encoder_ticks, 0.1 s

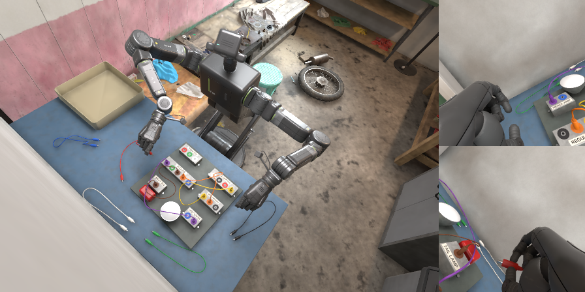R joints 132 22 -120 107 34 -49 91, 612 5 164, 56 6 -82, 73 41 54, 1, tips 18 34 106, 19 56 108, 6 45 63, -10 42 56, -22 42 51. L joints 130 88 -101 103 90 -48 19, 534 440 191, 37 -21 -90, -92 -1 -38, 11, tips 18 -29 106, 18 -65 108, 6 -44 74, -10 -40 66, -21 -39 60. Torso joints 185. Base. Camera 897 472 1103, -48 -23 -85, -62 78 13
3555,2298,683,3261,2433,1492,3088,1,18,34,106,19,56,108,6,45,63,-10,42,56,-22,42,51,3527,3052,895,3221,3068,1497,2264,11,18,-29,106,18,-65,108,6,-44,74,-10,-40,66,-21,-39,60,185,0,0,2048

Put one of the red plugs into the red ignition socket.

3584,2303,666,3308,2390,1527,3055,0,18,41,103,20,50,104,6,44,63,-11,42,57,-22,42,50,3528,3052,896,3221,3069,1496,2264,11,18,-29,106,18,-66,108,6,-44,74,-10,-40,65,-21,-39,59,184,0,0,2048
